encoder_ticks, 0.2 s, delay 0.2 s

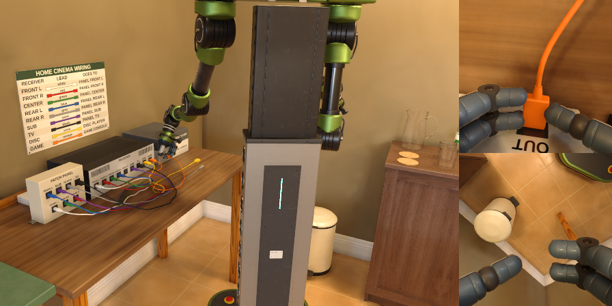R joints 16 -14 138 -22 -90 -137, 384 -331 241, 12 9 -99, -46 89 2, 23, tips 0 -20 129, 12 20 131, -12 19 130. L joints 20 30 47 -29 -97 -48, 557 445 27, 11 2 -99, -85 52 -8, 15, tips 0 16 126, 12 -15 130, -12 -16 129. Torso joints 737. Base. Camera -1344 263 726, 94 -7 -33, -6 -100 3
2228,1887,3614,1798,1024,491,23,0,-20,129,12,20,131,-12,19,130,2271,2385,2582,1714,947,1504,15,0,16,126,12,-15,130,-12,-16,129,737,0,0,2048

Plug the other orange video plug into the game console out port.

2228,1888,3614,1798,1024,491,22,0,-20,129,12,20,131,-12,19,130,2271,2387,2579,1715,947,1505,21,0,19,127,12,-18,130,-12,-19,130,737,0,0,2048
